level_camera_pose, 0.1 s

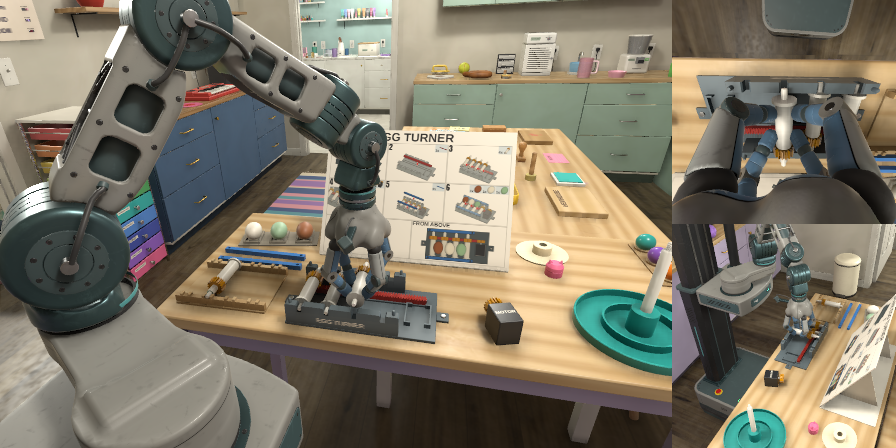R 24 422 607, 0 100 1, -53 -1 85, 30, tips 0 -25 156, 25 0 156, 0 25 157, -25 0 157. Base. Camera 493, -2 44 90, 100 4 0
R506606402500600501447499585030t500500500i500500500m500500500r500500500 B500500500

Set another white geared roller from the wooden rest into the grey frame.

R506607401500600501447499585016t500511495i481500491m500481490r520500490
